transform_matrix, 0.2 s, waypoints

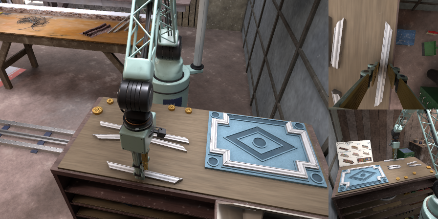R 728 -304 42, 0 0 -100, 86 -50 0, 34. Base. Camera 1277 -378 786, -74 21 -64, 26 96 1
matrix: 0.505 0.863 0.001 0.728 0.863 -0.505 0.001 -0.304 0.001 0.000 -1.000 0.042; gripper: 0.034
base: 0.000 0.000 0.000

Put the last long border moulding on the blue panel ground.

matrix: 0.505 0.863 0.001 0.728 0.863 -0.505 0.001 -0.304 0.002 0.001 -1.000 0.042; gripper: 0.015
